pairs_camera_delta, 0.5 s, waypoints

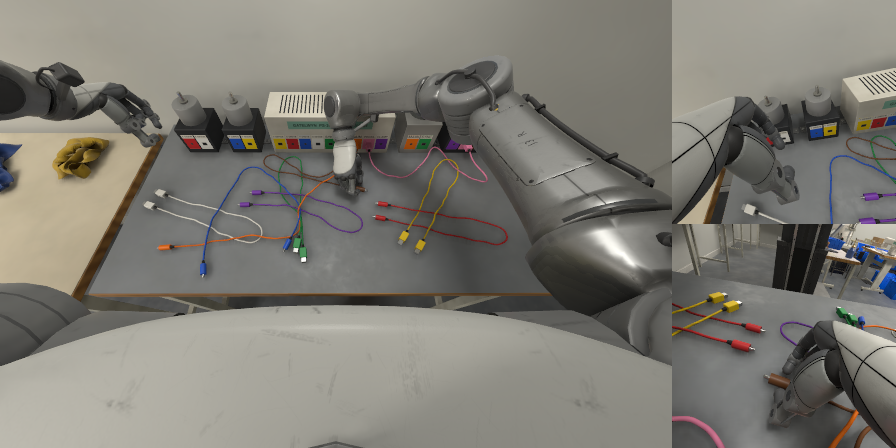R 73 -114 699, 38 52 77, -29 85 -44, 12, tips 16 31 122, 18 71 124, 7 47 80, -11 43 71. L -394 -202 498, 33 36 87, 26 85 -45, 13, tips 16 -30 122, 18 -72 123, 7 -47 80, -11 -43 71. Base. Head 0 62. Camera 1393, 0 -47 -88

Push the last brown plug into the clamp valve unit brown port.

R: position x=+1 y=-2 z=+3 rotation rx=-0.5 ry=+0.0 rz=+0.0 grip=-1 thumb thumb_x=+0 thumb_y=+0 thumb_z=+0 index index_x=+0 index_y=+0 index_z=+0 middle middle_x=+0 middle_y=+0 middle_z=+0 ring ring_x=+0 ring_y=-1 ring_z=+0 | L: position x=+1 y=-3 z=+3 rotation rx=-0.2 ry=-0.1 rz=+0.1 grip=+1 thumb thumb_x=+0 thumb_y=+0 thumb_z=-1 index index_x=+0 index_y=+0 index_z=+0 middle middle_x=+0 middle_y=+0 middle_z=+0 ring ring_x=+0 ring_y=+0 ring_z=+0 | base forward=-1 left=+0 turn_left=-0.1
